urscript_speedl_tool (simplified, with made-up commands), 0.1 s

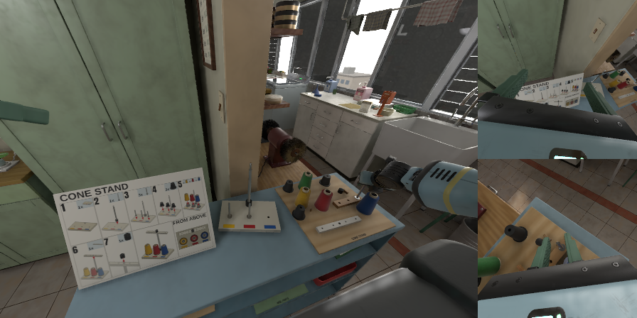R 559 490 519, 26 76 60, 92 0 -39, 28. L -341 71 224, 9 53 84, 99 5 -14, 110. Base. Head -17 34. Camera 602, 0 56 83, 100 0 0

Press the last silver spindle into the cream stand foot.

right: speedl(in_tool([-0.031, 0.002, 0.038, 0.00, 0.00, 0.00]), a=5)
right: rq_move(190)
left: speedl(in_tool([0.000, 0.000, 0.000, 0.00, 0.00, 0.00]), a=5)
left: rq_move(0)
set_base([0.000, 0.000, 0.00])
set_head([0.00, 0.00])
